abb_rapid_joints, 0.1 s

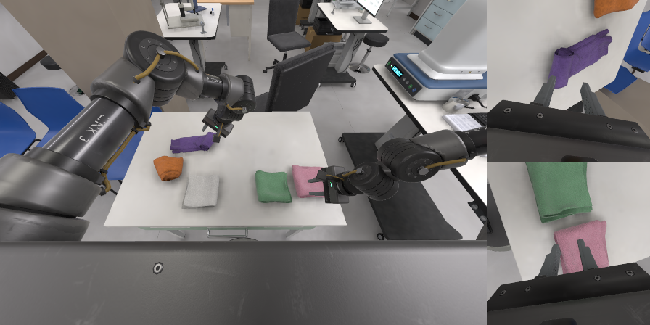R joints 103 53 -144 144 -27 -40 59, 358 -252 883, 31 31 -90, 94 0 33, 34. L joints 96 -9 -130 69 -80 -1 -33, 611 146 895, 26 50 -83, 28 78 56, 48. Torso joints 748. Base. Camera 119 -1 1430, 53 0 -85, 0 -100 0
T_ROB_R: MoveAbsJ [102.9,52.8,-143.7,144.0,-26.6,-39.8,59.3], vmax, fine, tool0;
T_ROB_R: g_MoveTo 33.7;
T_ROB_L: MoveAbsJ [96.3,-9.1,-129.9,68.9,-80.5,-1.5,-33.1], vmax, fine, tool0;
T_ROB_L: g_MoveTo 47.6;
Set_torso [748.1];
Set_base [0.0,0.0,0.0];

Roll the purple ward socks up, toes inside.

T_ROB_R: MoveAbsJ [102.8,52.7,-143.7,144.0,-26.5,-39.8,59.3], vmax, fine, tool0;
T_ROB_L: MoveAbsJ [96.5,-9.5,-129.7,68.9,-80.9,-1.1,-33.0], vmax, fine, tool0;
